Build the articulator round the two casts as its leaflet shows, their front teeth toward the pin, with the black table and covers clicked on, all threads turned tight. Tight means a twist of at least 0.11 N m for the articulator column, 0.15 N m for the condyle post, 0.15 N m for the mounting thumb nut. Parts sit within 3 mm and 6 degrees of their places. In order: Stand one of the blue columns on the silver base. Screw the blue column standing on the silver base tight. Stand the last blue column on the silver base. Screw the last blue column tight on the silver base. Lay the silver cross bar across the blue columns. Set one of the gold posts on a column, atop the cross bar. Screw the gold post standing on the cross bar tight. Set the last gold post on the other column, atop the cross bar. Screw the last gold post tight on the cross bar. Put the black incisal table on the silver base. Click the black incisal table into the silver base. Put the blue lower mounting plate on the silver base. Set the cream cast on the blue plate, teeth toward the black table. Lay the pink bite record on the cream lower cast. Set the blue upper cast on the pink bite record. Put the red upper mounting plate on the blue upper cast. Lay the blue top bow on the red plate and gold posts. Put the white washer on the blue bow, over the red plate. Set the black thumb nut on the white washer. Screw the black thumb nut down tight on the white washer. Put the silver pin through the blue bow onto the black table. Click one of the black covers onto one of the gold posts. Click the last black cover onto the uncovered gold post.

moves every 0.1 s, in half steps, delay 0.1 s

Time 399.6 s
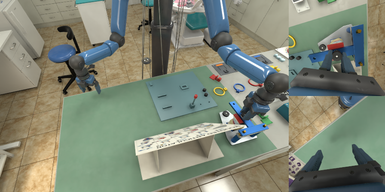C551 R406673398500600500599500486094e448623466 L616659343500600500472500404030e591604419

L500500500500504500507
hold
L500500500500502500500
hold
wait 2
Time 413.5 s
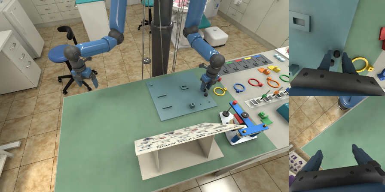C551 R406659398500600500599500486094e447617465 L592687410500600500595500532035e570623487

hold
hold
L500500500500500500477
L500500500
hold
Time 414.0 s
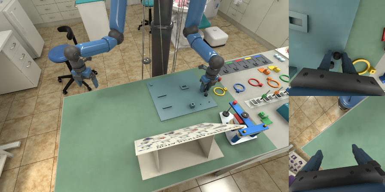C551 R406659398500600500599500486094e447617465 L592688410500600500595500532035e570623487

hold
hold
hold
hold
hold
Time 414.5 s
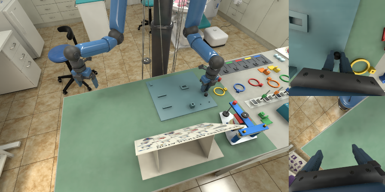C551 R406659398500600500599500486094e447617465 L592688410500600500595500532021e570623487

L500498500
L500494500
L500488500
L500474500
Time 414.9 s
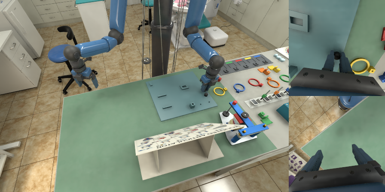C551 R406659398500600500599500486094e447617465 L592687410500600500595500532021e570623487

L501464502
L499476503
L498492501
hold
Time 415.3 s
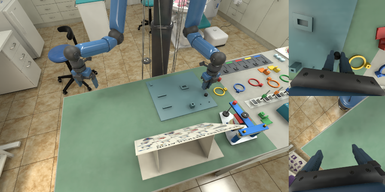C551 R406659399500600500599500486094e447617465 L592682410500600500595500532021e569623487

hold
L503488491
L506474477
L508454445
L514438415
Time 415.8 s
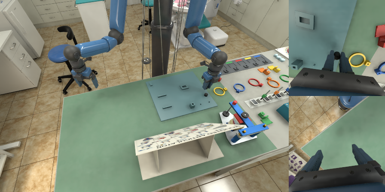C551 R406659399500600500599500486094e447617465 L592678406500600500595500532021e571624481

L520430391
L520428379
L521428376
L520426379
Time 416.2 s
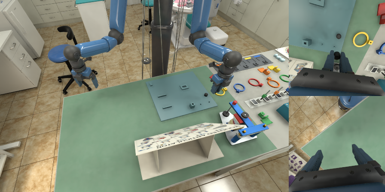C551 R406659398500600500599500486094e447617465 L597662382500600500595500532021e578620454

L520426379
L520426379
L520426379
L520430379
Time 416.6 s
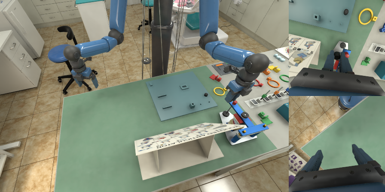C551 R406659399500600500599500486094e447617465 L602646354500600500595500532021e585606426

L519442384
L518456393
L516476411
L512492433
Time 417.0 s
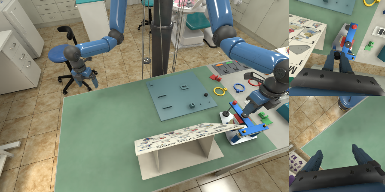C551 R406659398500600500599500486094e447617465 L606635329500600501595500532021e589583405

L507504464
L504510488
L502510499
hold
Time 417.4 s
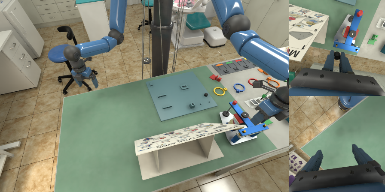C551 R406659398500600500599500486094e447617465 L607636322500600500595500532021e590576401

hold
hold
R500502500 L500504500
R500512500e500514500 L500514500e501510497
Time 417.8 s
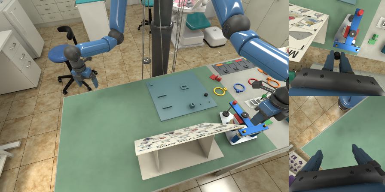C551 R406659398500600500599500486094e447617465 L607636322500600500595500532021e590576401

R500528500e500532500 L500528500e501528497
R500542500e500542500 L500542500e500540500
R500550500e501542502 L500550500e500540500
R500548500e501540502 L500546500e500538500
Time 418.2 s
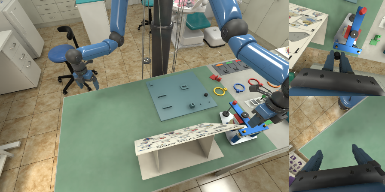C551 R406666398500600500599500486094e447625465 L607644322500600500595500532021e590584400

R500540500e500540500 L500538500e500538500
R501536502e500540500 L501536502e500538500
R501534502e500538500 L499534503e500538500
R500524500e499536498 L499524503e500538500
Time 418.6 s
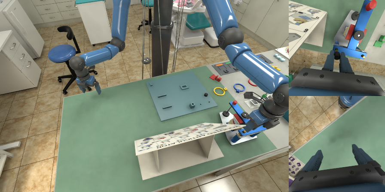C551 R406675398500600500599500486094e447632465 L608652322500600500595500532021e590590400

Re498522497 L500510500e500520500
hold
hold
hold
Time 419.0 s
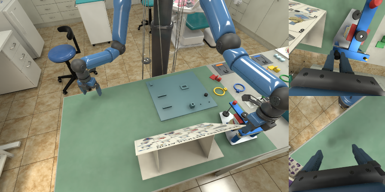C551 R406678398500600500599500486094e447636465 L608655322500600500595500532021e590595400

hold
L498506501
L498510501
L498508501
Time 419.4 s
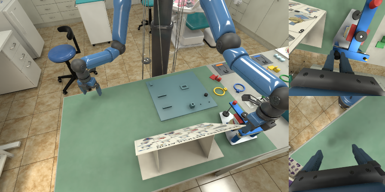C551 R406678398500600500599500486094e447636465 L607656323500600500595500532021e590596401

L500504500
L500504500
L500504500
L500506500
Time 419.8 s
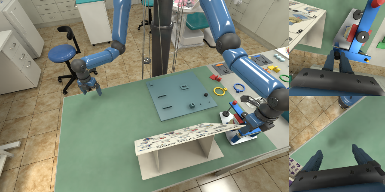C551 R406678398500600500599500486094e447636465 L607657322500600500595500532021e590595401

L501506502
hold
hold
hold
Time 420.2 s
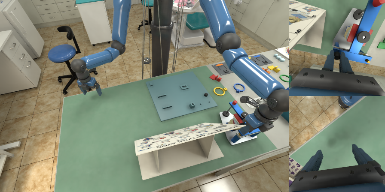C551 R406678398500600500599500486094e447636465 L607658322500600500595500532021e590595401

hold
L498506501
L498510501
L501510502
L501512502
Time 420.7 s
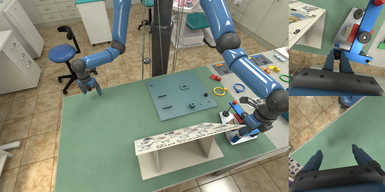C551 R406678398500600500599500486094e447636465 L607659322500600499595500532021e590595400

L501518502
L501522502
hold
hold
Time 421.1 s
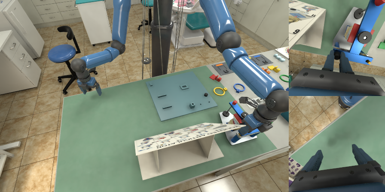C551 R406678399500600500599500486094e447636465 L607659322500600499595500532021e590594400

L499514503
L499508503
L499502503
L499496503
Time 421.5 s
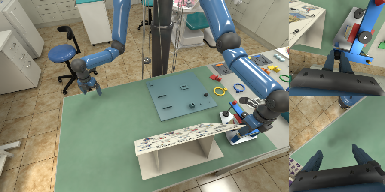C551 R406678398500600500599500486094e447636465 L607659322500600499595500532021e590595400

L499494503
hold
hold
L499494503500500500510
L499494503501500502509
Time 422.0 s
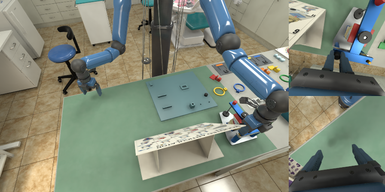C551 R406678398500600500599500486094e447636465 L607659322500600499595500532021e589596401

hold
hold
hold
R499500503
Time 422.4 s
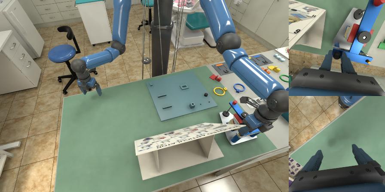C551 R406678398500600500599500486094e447636465 L607659323500600500595500532030e590595400

hold
hold
R500498500
R500490500e500492500 L500492500e499492498
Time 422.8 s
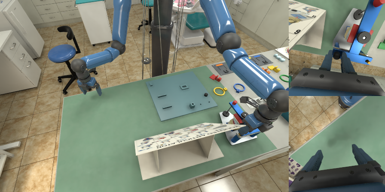C551 R406678398500600500599500486094e447636465 L607659322499600500595501532030e590595400

R500480500e500480500 L500478500e499480498
R500476500e500474500 L500474500e500474500
R501484502e500482500 L499484503e498484501
hold
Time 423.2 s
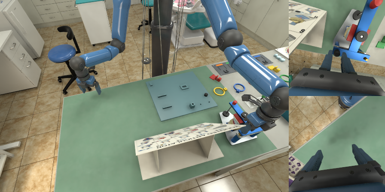C551 R406674398500600500599500486094e447632465 L607654322499600500595501532030e590591400

R500500500 L500500500
hold
hold
hold
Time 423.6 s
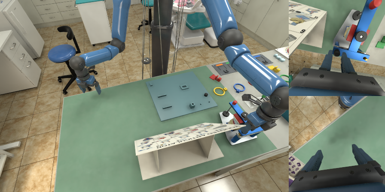C551 R406674398500600500599500486094e447632465 L607655322499600500595501532030e590591400

L499488503499500498500
L499480506499500498505
L497486517493500497500
L494494531486500497500
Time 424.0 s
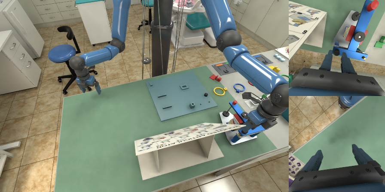C551 R406674398500600500599500486094e447632465 L607652324501600497595500532030e589596403

L491500547483500497500
L491500560482500495500
L488500567481500496500
L486500578481500496500
